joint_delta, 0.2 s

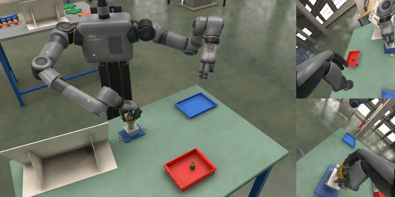R joints 76 32 -87 78 -58 53 111, 454 112 118, -1 0 -100, -39 92 0, 45, tips 16 14 124, 26 75 125, 6 76 125, -14 43 56. L joints -7 62 45 121 85 -98 -7, 423 478 344, 1 1 -100, -94 34 -1, 44, tips 17 -16 124, 26 -77 125, 6 -77 124, -13 -40 67. Torso joints 701. Base. Camera 1374 169 960, -78 3 -62, 6 100 -3

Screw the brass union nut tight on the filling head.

R503507496508492481524488t499499500i500501499m500500500r500500500 L501501499499500501500499t500500500i500501500m500500500r500500500 B500500500
